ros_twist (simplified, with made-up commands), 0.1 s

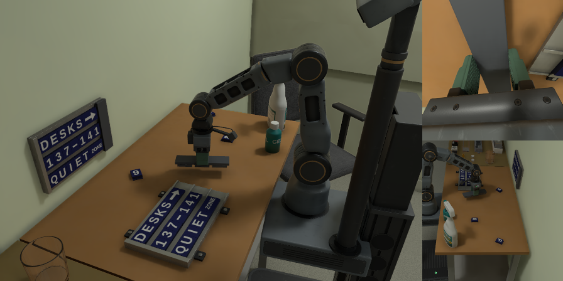R 413 20 63, 0 0 -100, -23 97 0, 45. Base. Camera 111 970 690, 24 -84 -49, -96 -27 0

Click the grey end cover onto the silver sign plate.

twist: {linear: {x: -0.060, y: 0.253, z: -0.001}, angular: {x: 0.00, y: 0.00, z: -0.76}}
gripper: {position: 0.035}
cmd_vel: {linear: {x: 0.000, y: 0.000}, angular: {z: 0.00}}
